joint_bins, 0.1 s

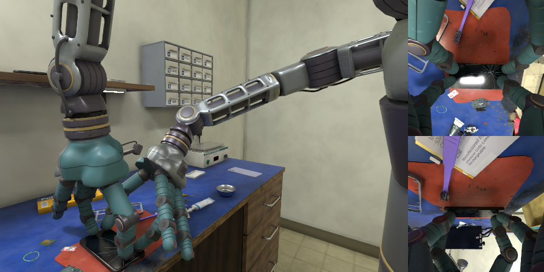R joints -27 107 50 59 -39 43 -163, 285 666 36, -50 50 -71, -71 -71 0, 105, tips 0 -68 232, 37 164 207, 0 66 235, -37 164 207. L joints 69 32 -1 113 -2 18 -23, 261 703 39, 8 -7 -99, -71 -71 -1, 105, tips 0 68 232, 37 -164 207, 0 -65 235, -37 -164 206. Torso joints 149. Camera -229 556 336, 98 -15 -14, -15 -99 1

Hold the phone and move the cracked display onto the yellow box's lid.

128 128 128 128 128 128 128 132 128 128 128 128 128 128 128 128 128 128 128 128 128 128 128 128 128 128 128 134 128 128 128 128 128 128 128 128 128 128 128 128 128
